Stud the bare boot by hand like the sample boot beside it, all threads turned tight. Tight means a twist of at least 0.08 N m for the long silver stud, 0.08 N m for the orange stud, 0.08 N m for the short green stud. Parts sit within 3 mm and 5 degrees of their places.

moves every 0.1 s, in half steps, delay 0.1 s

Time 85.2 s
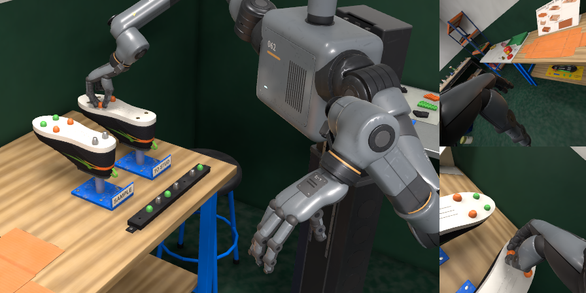C529 R421698658501600499412501548009t517534624i525559624m506560624r487540563e502601692 L533651437500600501590499544096t517513622i529394623m506393625r482393621e609666477

R496502502500618500500t501513497i500494499
R496502504500620500500t501514496i500494498m500493497r500500497
R498504504502620498500t502515495m500492497
R500504504500622498500r500501497e423510436
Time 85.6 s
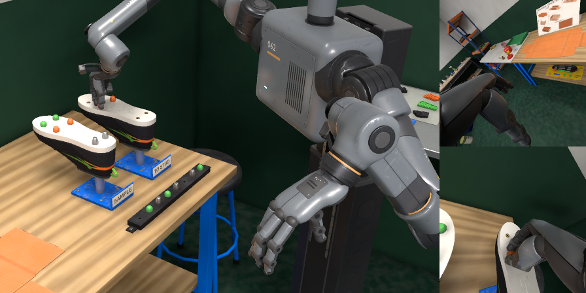C529 R420698659499600499491501600008t516534624i524558624m506559625r487540559e483601680 L533652436500600501590499544096t517513622i529394623m506393625r482393621e609666477

R502504504500622498500m500493497
R502504504500622498500r500501498
R502504504500620498500
R504504504500620500500
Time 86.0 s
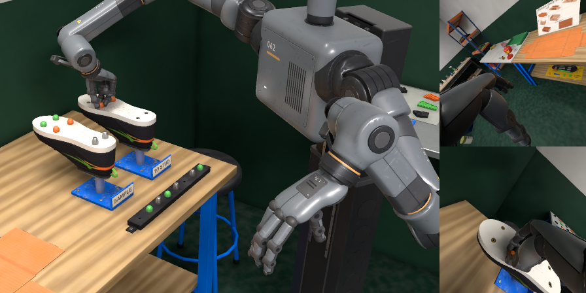C529 R420698659499600500565500576008t517534624i524558624m506559625r487541557e472606670 L532652436501600501590499544096t517513622i529394623m506393625r482393621e609666477

R506504501498620500500r500501499e482530486
R506504501498622500500
R506504501498620498500
R506504499498620500500
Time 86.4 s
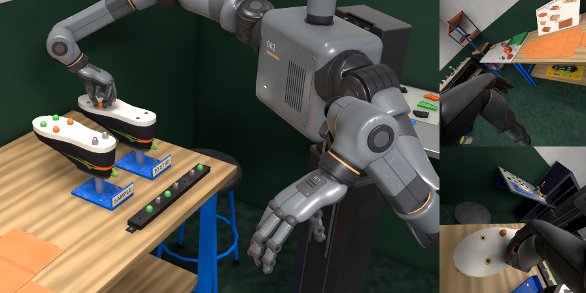C529 R421698659500600501599500487008t517533624i524557624m506559625r486542556e471612670 L532652436501600501590499544096t517513622i529394623m506393625r482393621e609666477

R506504499498620500500
R506504499498620500500
R504504498498622500500
R504504498498622500500
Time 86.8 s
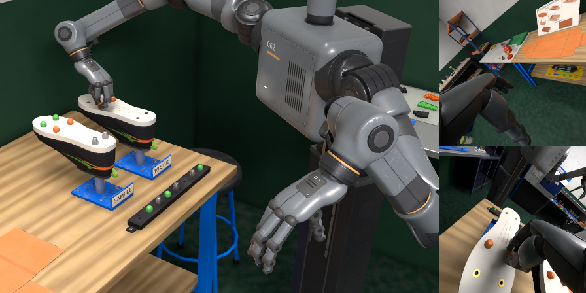C529 R421697659500600502562501421008t517533624i524557624m506559625r486542556e479612680 L532652437501600501590499544096t517513622i529394623m506393625r482393621e609666477

R504504498496620500500t501512497i500497499m500495498
R502502498498612502500t500504499i500499499m500498499
R502500498498594500500t500499500i500501500m500501500
R500496500498520500500t501499500i500501500
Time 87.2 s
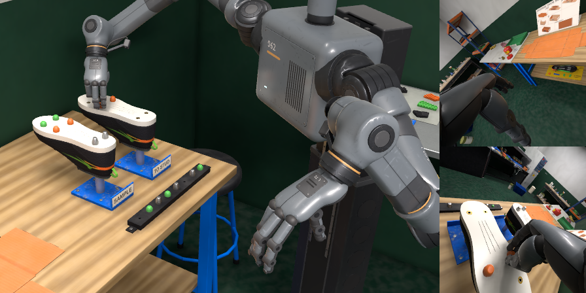C529 R421697659501600501486501401010t515532624i524557624m506560625r486542556e494605689 L533652437501600501590499544096t517513622i529394623m506393625r482393621e609666477

R500494502498444502500t501498500i500502501m500501500
R498494502500400502500t501497500i500503500m500501499e434528463
R496494502500384500500t500495500i501507500m500505500r500499502
R496492500502380500500t500497500m500505500r500499505
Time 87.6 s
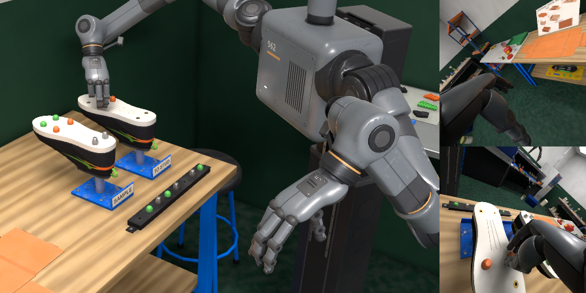C529 R421696659500600500545500411016t517529624i525561624m506562624r487542557e483610683 L532652437501600501590499544096t517513622i529394623m506393625r482393621e609666477

R498496502502380500500r500499505
R498496502502378500500r500499506e448510445
R498498500502378500500r500499505
R496498500502378500500r500499504
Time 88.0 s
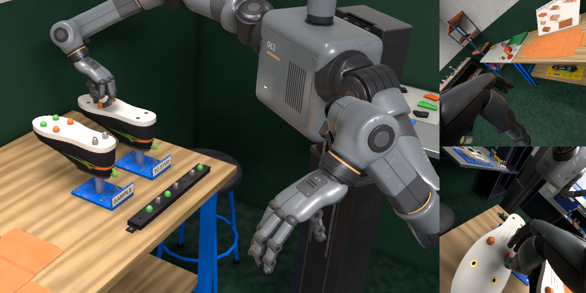C529 R421696659499600500598501479022t516527624i525565624m506566625r487540564e473612672 L533652437501600501590499544096t517513622i529394623m506393625r482393621e609666477

R496500500502380500500r500500503
R496498500502380500500
R498498500502380500500e508464501
R498498498500378500500
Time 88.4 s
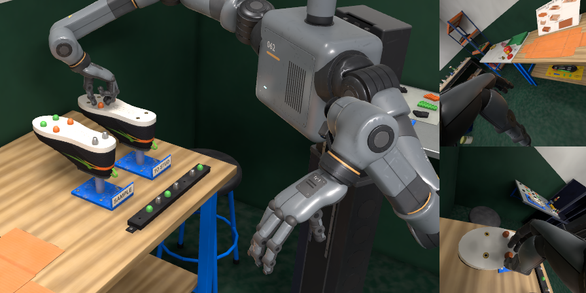C529 R420696659500600500571500571022t516527624i525565624m506566625r487540567e472607670 L532652436501600501590499544096t517513622i529394623m506393625r482393621e609666477

R498498498500378500500
R498500498500378500500
R498502498500380502500
R500506496500380502500
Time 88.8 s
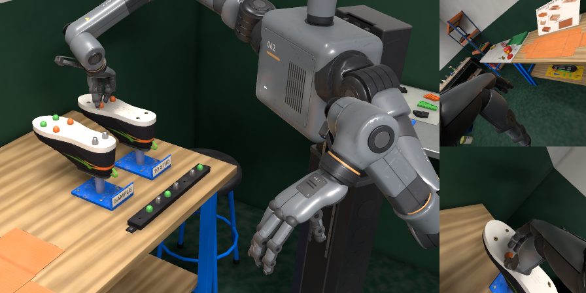C529 R420696659500600499488501599022t516527624i525565624m506566625r487540567e481602678 L532652436501600501590499544096t517513622i529394623m506393625r482393621e609666477

R502506496502382502500t500504500i500498501m500497500
R502508498502390500500t500507500i500496501m500495500
R502508498500402500500i500495500m500495500
R502504500500440500500t500506500i499493500m500495500
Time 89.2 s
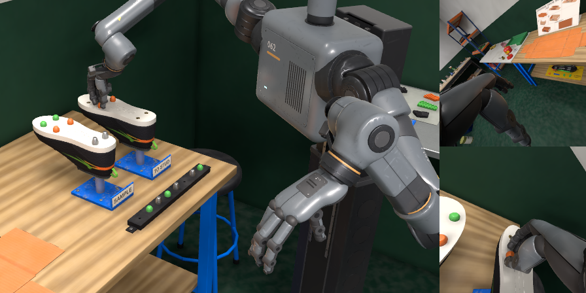C529 R420697658500600500426500568013t516532624i525562625m506562625r487540567e496601689 L533652436501600501590499544096t517513622i529394623m506393625r482393621e609666477

Rt500500499i499493500m500495500
R498502502498498500500i500496500m500500499
Rt501507498i500497498m500498498r500500499
Rt501514497i500497498m500496498r500500497
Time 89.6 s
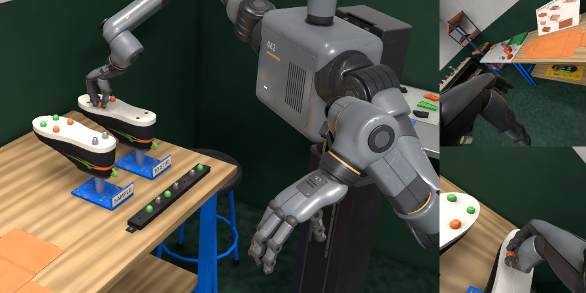C529 R420697658500600500420500561010t517533624i524558625m506560624r487540566e499601690 L532652436501600501590499544096t517513622i529394623m506393625r482393621e609666477

Rm500496499
Ri500496499r500500497
R498504502500520500500t502515495i499493497m500493497r500500497
R498508504500554500500t502517494i499492497m500492496r500500497
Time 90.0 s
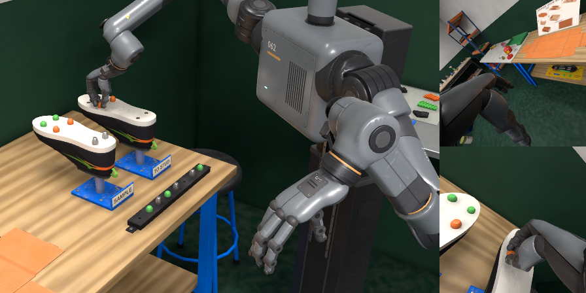C529 R420697658500600499424500565008t517535624i524558625m506560625r487541563e497601689 L533652436500600501590499544096t517513622i529394623m506393625r482393621e609666477

R501512506500584500500r500500497e431500459 L498500500
R501514506500604498500m500492497r500500497e420502446
R503514508500616498500e419508438
R505514506500620498500r500501497e427516439
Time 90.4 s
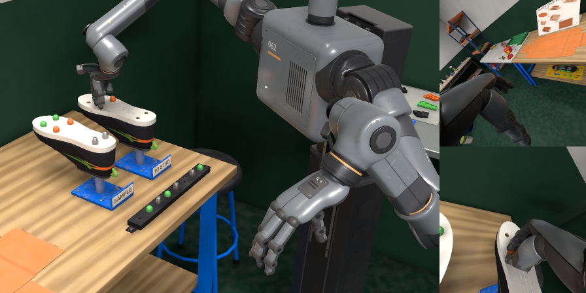C529 R420698658499600499486501599007t517535624i524558624m506560624r487541559e482601679 L533652436500600501590499544096t517513622i529394623m506393625r482393621e609666477

R507514505500618498500
R506516503500620498500
R508516501500620498500t501517494r500501499
R508514501498620498500
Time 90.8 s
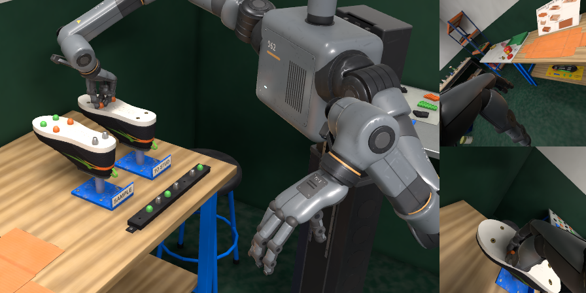C529 R420698659498600500568501573007t518535624i524558624m506559624r487542557e472607670 L533652436500600501590499544096t517513622i529394623m506393625r482393621e609666477

R508516499498618496500
R508516497498618496500e491534495
R508514497498618498500
R506516495500618498500
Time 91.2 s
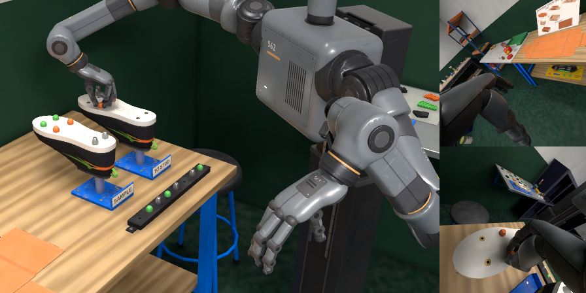C529 R421698659499600500600501495007t517533624i524556624m506558624r486542556e471613670 L532652437500600501590499544096t517513622i529394623m506393625r482393621e609666477

R503516494498618498500
R501516492498618498500 L500500500
R501516492498618498500
R499514492498618500500
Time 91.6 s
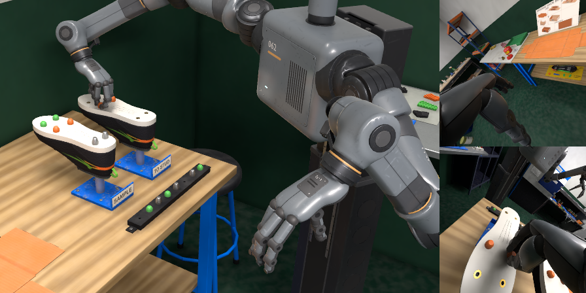C529 R421698660499600501561501421006t510534623i524553623m506560624r486542556e480613680 L533651437500600501590499544096t517513622i529394623m506393625r482393621e609666477

R495514492498614500500 L496502496
R493514493498600498500
R491514495498574498500t513518495
R490512497498536498500
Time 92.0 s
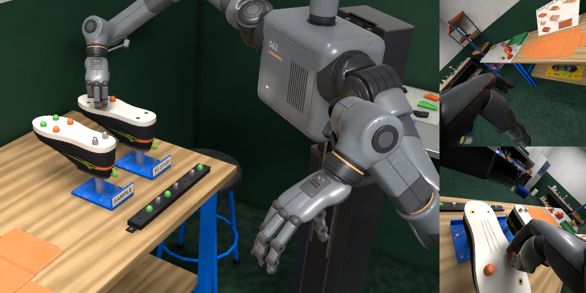C529 R422698659500600500493500400004t506535622i524550622m506560624r486542556e492606688 L534652436500600501590500544096t517513622i529394623m506393625r482393621e609666477

R492508497t508509498m500496498
R494502499t499500500m500499500 L490500501
R496496498500502500500t499499500i500502500m500501500
R496490498t500499500i500503500m500501500
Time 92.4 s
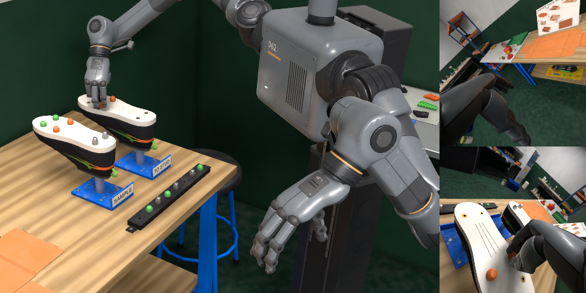C529 R422697659501600500491500400007t505533622i524551622m506562625r486542556e494605689 L533652436501600501590499544096t517513622i529394623m506393625r482393621e609666477

R496482498t500498500i500504501m500502500
R496470500t500498500i500503501m500503500
R500474502t504493501i501511502m500507500r500499504 L498500500
Rt508494501i501512502m500505500r500498506
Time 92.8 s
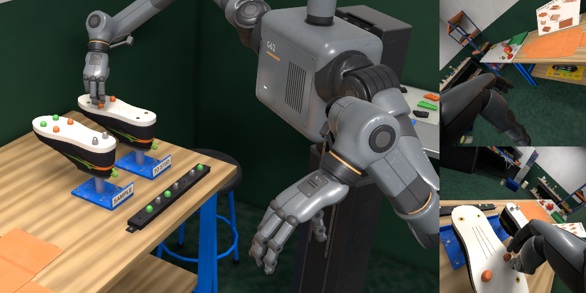C529 R421692659500600500491500400014t506530623i524556623m506565624r487542557e495604689 L533652436501600501590499544096t517513622i529394623m506393625r482393621e609666477

Rt509495501i501511502r500498507
Rt507498500r500499506
Ri500503500r500500504
R500500500t502500500
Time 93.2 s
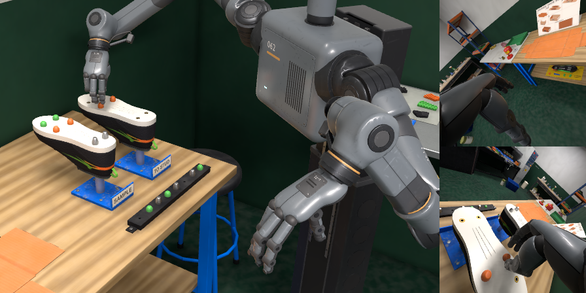C529 R421692659500600500491500400026t515525623i525567625m506568625r487540566e496604689 L532652436501600501590499544096t517513622i529394623m506393625r482393621e609666477

R502498496500496500500t501501500m500499500r500500501 L502502500
R514490482500478500500r500500501
R531484467500452500500t501501500
R549486447500422500500
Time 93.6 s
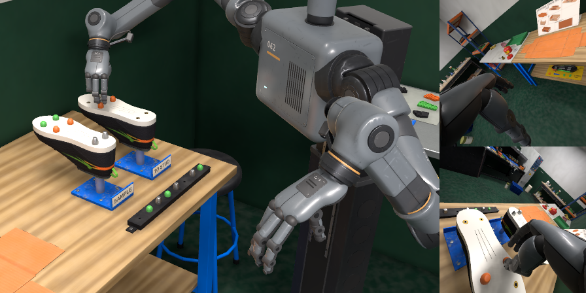C529 R426690654500600500515500401025t516526623i525568624m506567625r487540567e495604689 L532652437501600501590499544096t517513622i529394623m506393625r482393621e609666477

R561492431500400500500
R570496422502388500500e461504476
R572498422502386500500
R570496422500386500500
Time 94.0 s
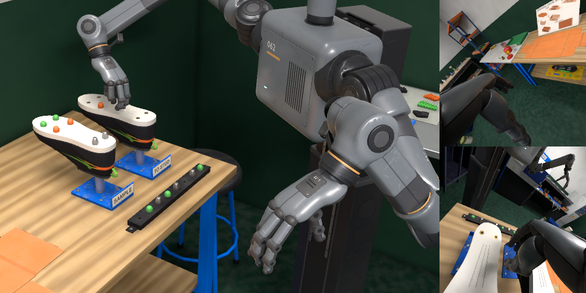C529 R441689638499600500582501443024t517526623i525568624m506567625r487540567e488605685 L532652436501600501590499544096t517513622i529394623m506393625r482393621e609666477

R572498424502386498500
R572498424502386498500
R572498424502386498500
R572498422500384500500e445502441
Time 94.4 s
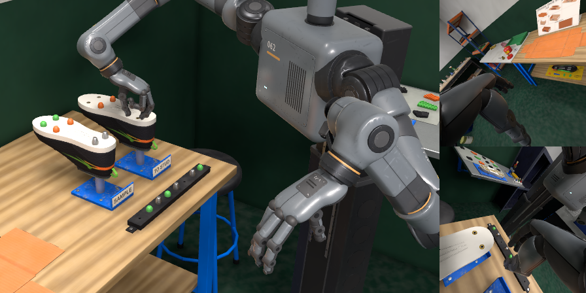C529 R454689624500600500599500514024t517526623i525568624m506567625r487540567e478607677 L532652437501600501590499544096t517513622i529394623m506393625r482393621e609666477

R570498422500386500500e445498433
R567504429502388500500e444506424
R561518435502388500500e447510421
R549550451500388500500e451518417
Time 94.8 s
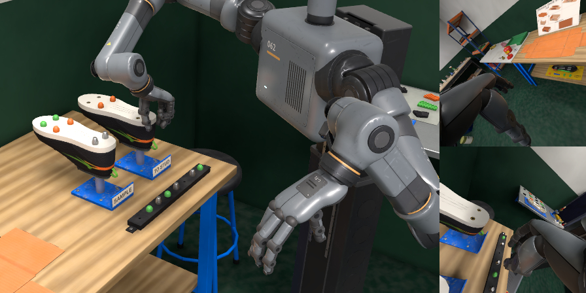C529 R468691608499600500555500584024t517526623i525568624m506567625r487540567e466607661 L533652436501600501590499544096t517513622i529394623m506393625r482393621e609666477

R535582468500390500500e459532420 L500498500
R522610482500398500500e466542425
R513622491500410500500
R506612495500444500500
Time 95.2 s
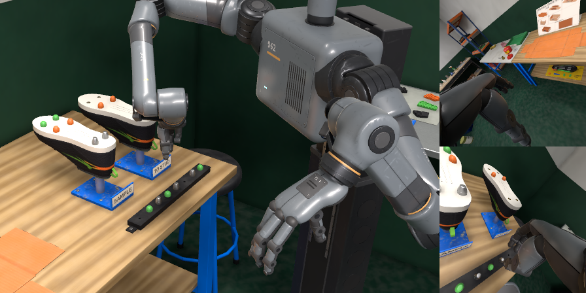C529 R474712603500600500482500598024t517526623i525568624m506567625r487540567e459616645 L533652436501600501590499544096t517513622i529394623m506393625r482393621e609666477

R502592500500476500500
R500552502
R500518502
hold
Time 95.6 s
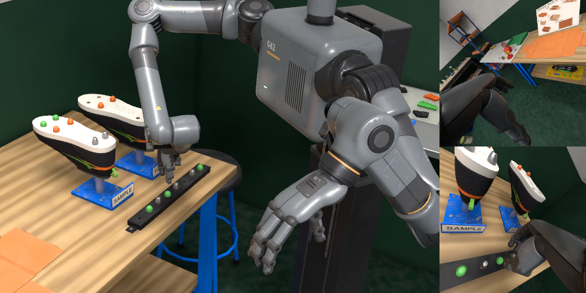C529 R474725603500600500471500596024t517526623i525568624m506567625r487540567e458624640 L532652436501600501590499544096t517513622i529394623m506393625r482393621e609666477

hold
R500526500
R498552500
R500558500
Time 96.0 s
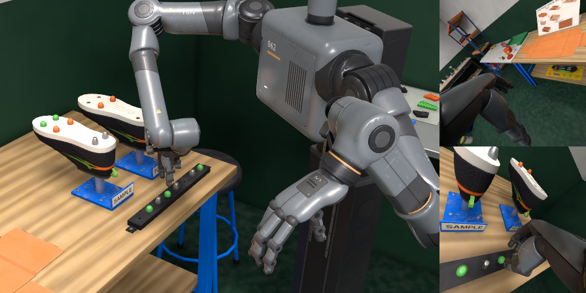C529 R474731603500600500471500596024t517526623i525568624m506567625r487540567e458627639 L533652436500600501590499544096t517513622i529394623m506393625r482393621e609666477

R500548500t500502500i500498500m500497500
R500536500t500504500i500496500m500495500
R500524500m500495500
R500514500t500504500i500496500m500495500
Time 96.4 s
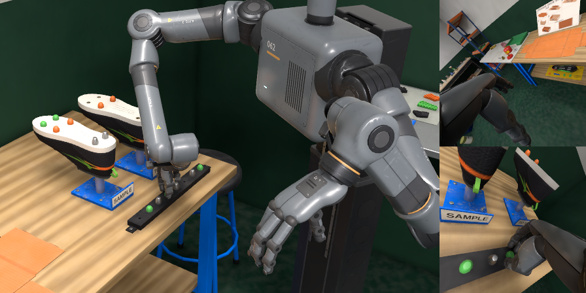C529 R474738603500600500471500596018t517529623i525564624m506563624r487540567e458632636 L533652436501600501590499544096t517513622i529394623m506393625r482393621e609666477

Ri500496500m500495500
Rt500503500i500496500m500495500
Rt500504500i500495500m500498500
Rt500499500i500495500m500501500
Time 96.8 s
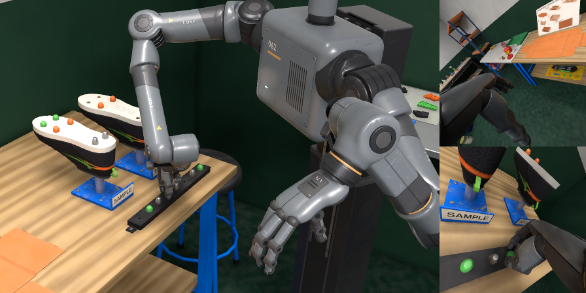C529 R474738603500600499471500596013t517530624i525560625m506559625r487540567e458632636 L533652436500600501590499544096t517513622i529394623m506393625r482393621e609666477

R500510502i500495500
Rt500503499i500499499m500498499
Rt501509498i500498499m500496499r500500498
Rr500500497
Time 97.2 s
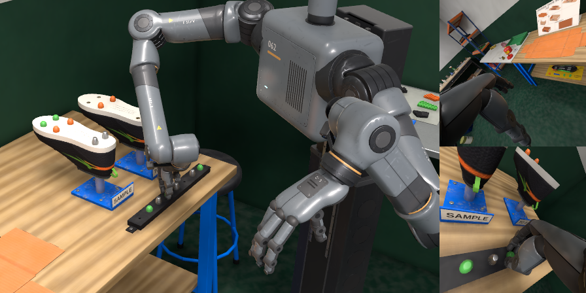C529 R474738603499600500471500596012t517530623i525559624m506559624r487540566e458632636 L533652436500600501590499544096t517513622i529394623m506393625r482393621e609666477

Ri500497499
R500508502m500496499r500500497
R500506502t500508498i500496498m500496498r500500497
R500500502t500509498i500496499m500495498r500500497
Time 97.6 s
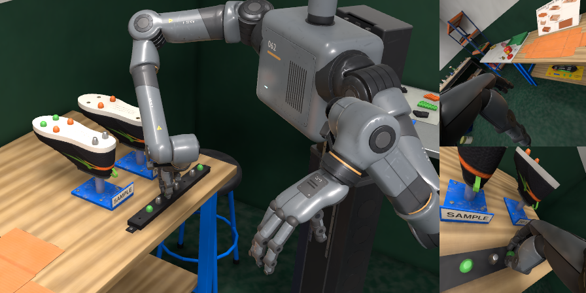C529 R474738603500600499471500596010t517532623i524557624m506558624r487540562e458632636 L533652436500600501590499544096t517513622i529394623m506393625r482393621e609666477

R500494500t500510498r500500497
R500484500r500500497
R500456500t500509498
R500426502500498500500t500508498r500501498
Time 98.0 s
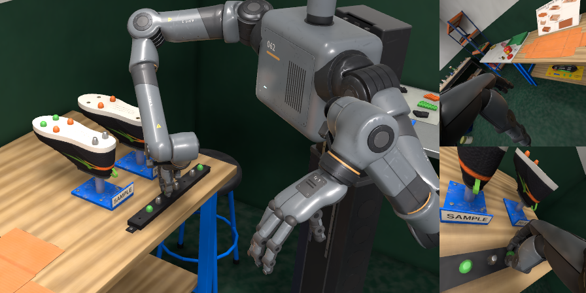C529 R474732603500600500471500596009t517532624i524557624m506558624r487540559e458630638 L532652436501600501590499544096t517513622i529394623m506393625r482393621e609666477

R498396502500490500500
R494376505500484500500
R492366505500478500500r500501499
R489366511502472500500
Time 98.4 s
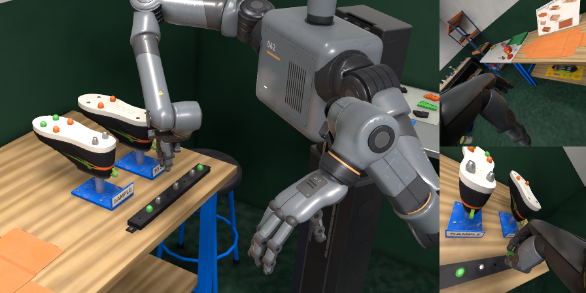C529 R473709604500600499461501592009t517532624i524557624m506558624r487542557e460612647 L532652436501600501590499544096t517513622i529394623m506393625r482393621e609666477

R471382533502466500500
R450402560502462500500
R435444585502464500500
R422480603500468500500r500501499
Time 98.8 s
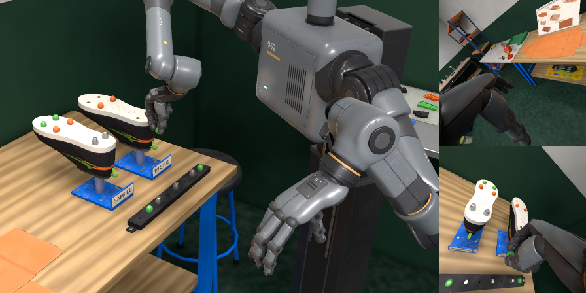C529 R464688615501600499438501579009t517532624i524557624m506558624r487542557e476598672 L533652436500600501590499544096t517513622i529394623m506393625r482393621e609666477

R415498612500468502500
R413500612502468502500
R415498610502468502500e628518567
R413498610502468502500e610516547
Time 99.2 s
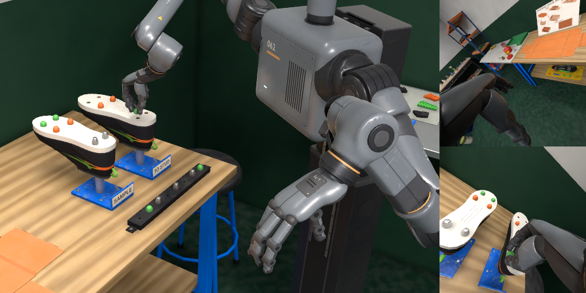C529 R446688638501600499422501562009t517532624i524557624m506558624r486543556e504600692 L532652437501600501590499544096t517513622i529394623m506393625r482393621e609666477

R413500612500468502500e583512527
R416502614500470500500e556504514
R416502614500470500500e529502505
R415504608500474502500e506500501
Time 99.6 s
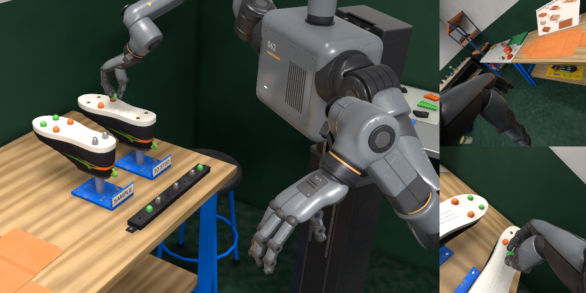C529 R428688662502600500410502543009t517532624i524557624m506558624r486543556e517602696 L533652436500600501590499544096t517513622i529394623m506393625r482393621e609666477

R429504588500480504500
R447506566500488502500
R472504535500494502500
R489500513
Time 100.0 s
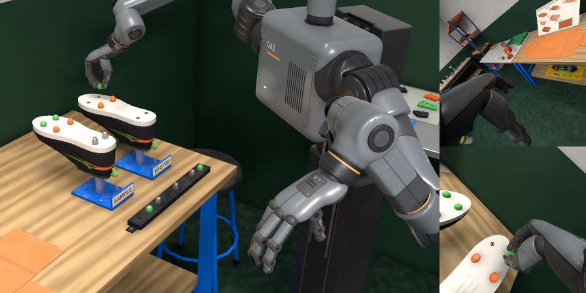C529 R416689676500600500406501533009t517532624i524557624m506558624r486543556e514602696 L532652436501600501590499544096t517513622i529394623m506393625r482393621e609666477

hold
hold
hold
hold
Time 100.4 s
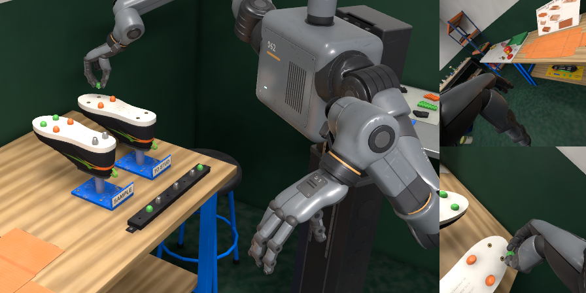C529 R416689676500600500406500533009t517532624i524557624m506558624r486543556e514602696 L533652436500600501590499544096t517513622i529394623m506393625r482393621e609666477

R500514496
R501526492
R501528494
R500524500
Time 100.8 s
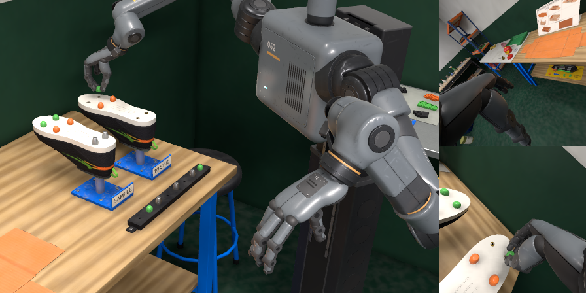C529 R416693676500600500406500533009t517532624i524557624m506558624r486543556e512601695 L532652436501600501590499544096t517513622i529394623m506393625r482393621e609666477

R498518502
R498512504
R498508504
R498506502
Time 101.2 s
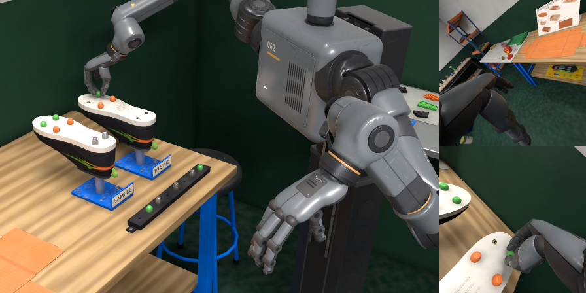C529 R416696676500600500406500533008t517533623i524557624m506558624r486543556e510601694 L533652436501600501590499544096t517513622i529394623m506393625r482393621e609666477

R498508500
R500508500t499506498i500499500r500500501
R500508500
R498508500500500498500r500499502
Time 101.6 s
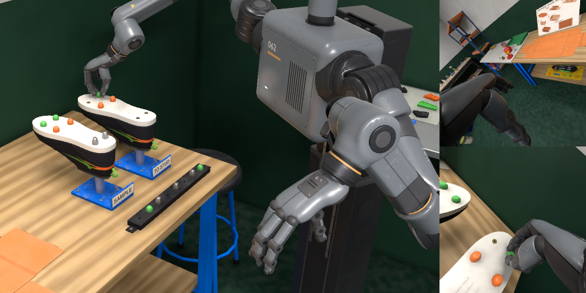C529 R416697676499600500406500533008t516533623i524557624m506558624r486543557e509601694 L533652436500600501590499544096t517513622i529394623m506393625r482393621e609666477

hold
hold
R500506502500540498500t500506499r500499502
R498504502500580498500
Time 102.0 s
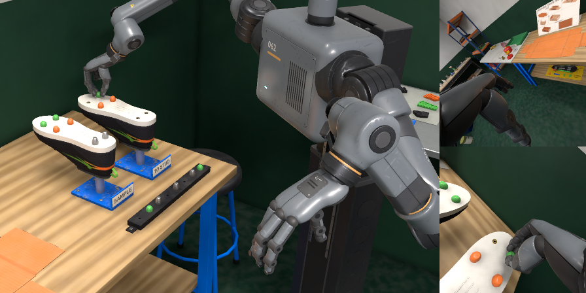C529 R416697676500600499410501543008t516533623i524557624m506558624r487542558e508601694 L533652436500600501590499544096t517513622i529394623m506393625r482393621e609666477

R496504502500604500500r500499502
R498504504500616500500
R498504504500622500500r500500501e404500446
R500504504502622500500
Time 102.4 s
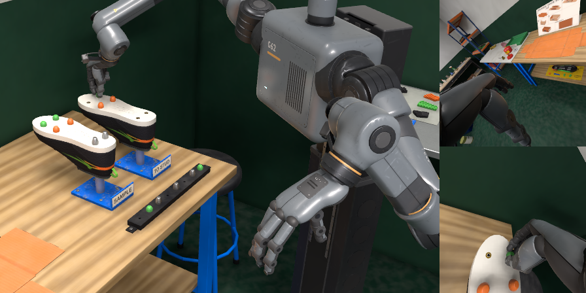C529 R416697677500600498470501595008t516533623i524556624m506558624r487541560e491601686 L533652436500600501590499544096t517513622i529394623m506393625r482393621e609666477

R500504504502620498500
R502506504500620498500
R504504504500622498500
R504506504500622498500t502507498
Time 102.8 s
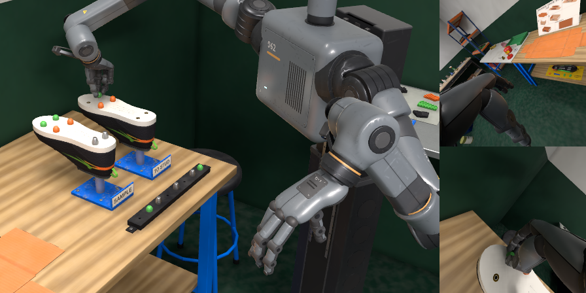C529 R416697678499600500565501576008t516532624i524556624m506558624r487541561e476605674 L533652436500600501590499544096t517513622i529394623m506393625r482393621e609666477

R504506502500620498500
R506506499500620500500e473548477
R506506499500622500500
R506506499498622500500
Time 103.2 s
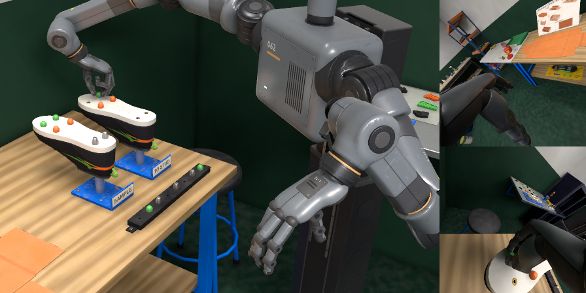C529 R416697678499600501600501509008t517532623i524556624m506557624r487541561e470615669 L533652436500600501590499544096t517513622i529394623m506393625r482393621e609666477

R504506500498620500500
R504506498498620498500
R504506498498622498500e539494546 Le500502500
R504506498498620500500
